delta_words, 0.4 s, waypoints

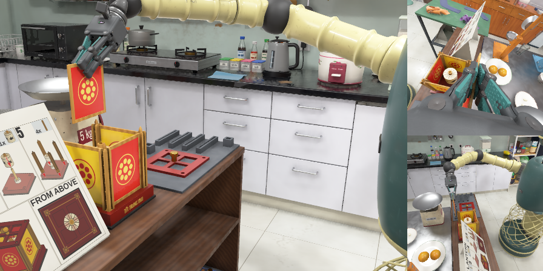R -280 154 978, -33 63 -70, -90 1 44, 3. Base. Camera 468, 0 31 95, 100 -1 0

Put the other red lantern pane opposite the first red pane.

R left 9 up 12 near 68 tipaway 0 close 3
